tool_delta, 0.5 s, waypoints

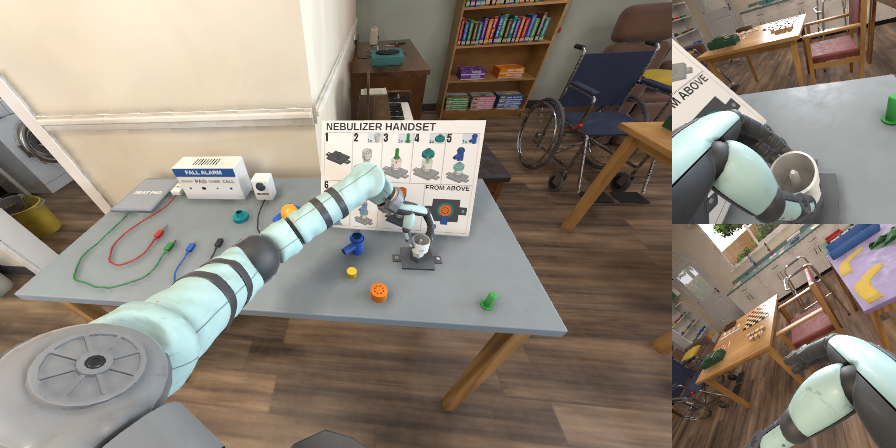R 497 124 3, 23 23 95, 92 28 -29, 81, tips 13 -10 103, 18 89 104, 3 90 105. L 178 465 429, 20 87 -45, -91 0 -42, 35, tips 12 -12 104, 17 -60 105, 3 -60 105. Base. Head 30 36. Camera 533, -4 68 73, 100 6 0

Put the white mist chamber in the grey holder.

R500500500500500500500 L496500507500500500485t501479496i500515496m501508498 B500500500
